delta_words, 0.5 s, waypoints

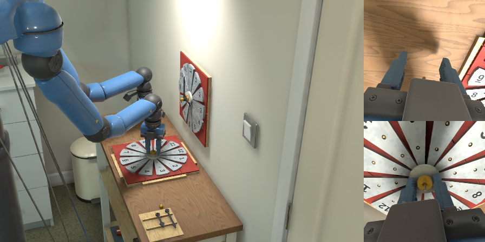R -108 1056 1698, 0 100 0, -98 0 18, 33. L -159 1045 1956, 0 100 0, 33 0 -94, 59. Base. Camera 1106, 0 47 88, 100 -1 0

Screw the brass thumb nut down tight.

R near 1 ccw 66 B500500500
